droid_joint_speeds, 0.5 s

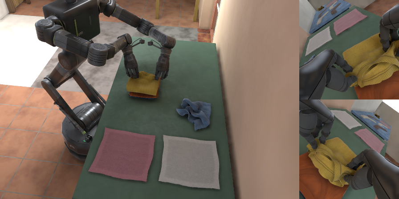R joints 84 -2 -105 99 50 -110 149, 418 39 890, 19 3 -98, 70 -71 12, 4, tips 13 38 124, 21 56 127, 5 58 126, -12 48 121, -27 50 109. L joints 57 28 -51 76 83 -71 -32, 535 92 891, -13 -10 -99, -41 91 -4, 3, tips 19 -34 123, 21 -52 126, 9 -52 126, -12 -47 121, -27 -49 109. Torso joints 309. Base. Camera 1143 -1011 1878, -37 63 -68, 85 53 2

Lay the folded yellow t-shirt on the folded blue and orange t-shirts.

[-0.06, -0.02, 0.00, -0.04, -0.05, -0.01, 0.00, 0.99, 0.000, 0.000, 0.000, 0.000, 0.000, 0.000, 0.000, 0.000, 0.000, 0.000, 0.000, 0.000, 0.000, 0.000, 0.000, -0.03, 0.02, 0.00, 0.00, 0.00, 0.01, -0.02, 1.00, 0.000, 0.000, 0.000, 0.000, 0.000, 0.000, 0.000, 0.000, 0.000, 0.000, 0.000, 0.000, 0.000, 0.000, 0.000, 0.001, 0.000, 0.000, 0.000]
